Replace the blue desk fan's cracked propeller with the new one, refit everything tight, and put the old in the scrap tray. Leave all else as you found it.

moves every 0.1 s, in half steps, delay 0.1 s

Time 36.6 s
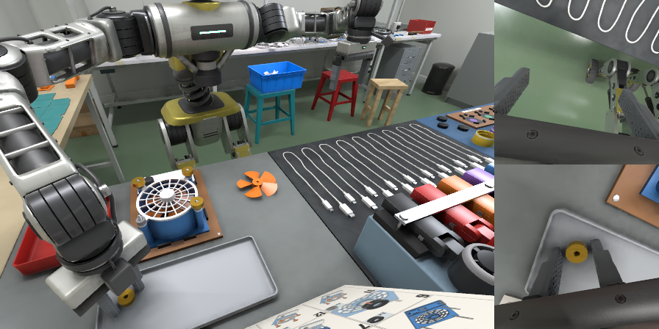C537 R450603296500600500553500585036e402528346 L580564441500600500412500453110e582530510

R500462500500514500500
R498432510500536500500
R495410528500568500500
R492410554500592500500
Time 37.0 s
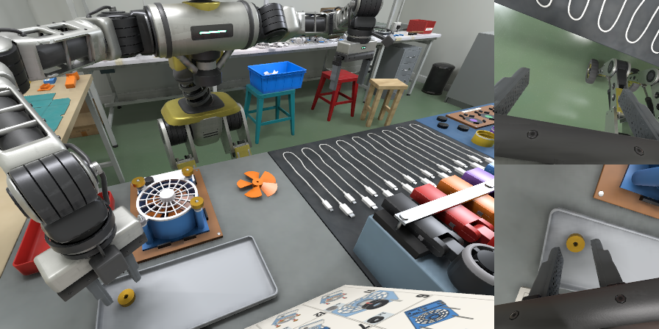C537 R450591299500600500574500567036e398522347 L580564441500600500412500453110e582530510

R486428581500600500500
R482450600501600502500
R481466609503600501500
R481480614503600501500e439488536
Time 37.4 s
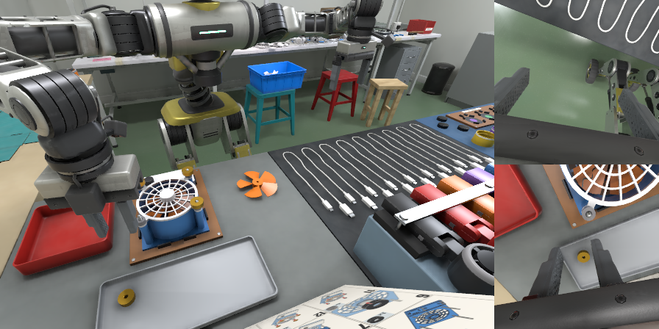C537 R447579316500600499600500509036e387518352 L580564441500600500412500453110e582530510

R480492616501600502500
R482502611500600500500
R484510600502600499500
R487522574502602499500
